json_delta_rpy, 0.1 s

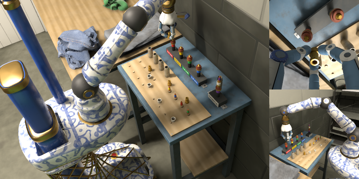R 574 206 136, -2 0 -100, -91 -42 1, 16, tips 0 -15 146, 14 8 147, -14 8 146. Base. Camera 1 -877 1101, 19 65 -74, 89 -43 -14

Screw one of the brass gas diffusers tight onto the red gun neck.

{"arm": {"position": {"x": 3.5, "y": 0.5, "z": -6.2}, "rotation": {"roll": 0.0, "pitch": 0.0, "yaw": 1.3}, "grip": 0.01}}
